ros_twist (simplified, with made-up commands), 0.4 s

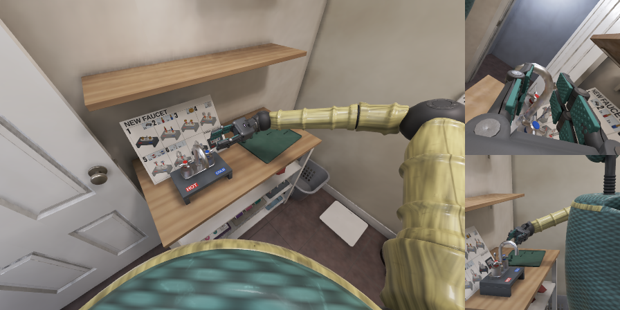R 582 82 232, -61 79 1, 74 57 35, 37. Base. Head 3 46. Camera 131 3 615, 70 4 -72, 5 -100 0

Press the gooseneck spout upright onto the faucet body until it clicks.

twist: {linear: {x: -0.013, y: -0.095, z: 0.059}, angular: {x: 0.00, y: 0.00, z: 0.00}}
gripper: {position: 0.037}
cmd_vel: {linear: {x: 0.000, y: 0.000}, angular: {z: 0.000}}
head: {pan: 0.00, tilt: 0.00}
